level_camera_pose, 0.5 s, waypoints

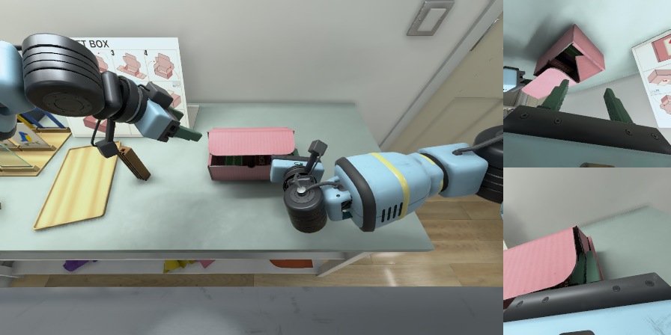R 102 378 351, 2 28 96, 100 7 -4, 1. L -147 283 331, 39 78 50, -65 -15 74, 66. Base. Head 0 53. Camera 1284, 0 80 60, 100 0 0
R526595338502528596600507496001 L463571333539578550435485574066 B500500500 E500500

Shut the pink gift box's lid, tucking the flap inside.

R526595338501527596600508496000 L491571336530595506481500598066
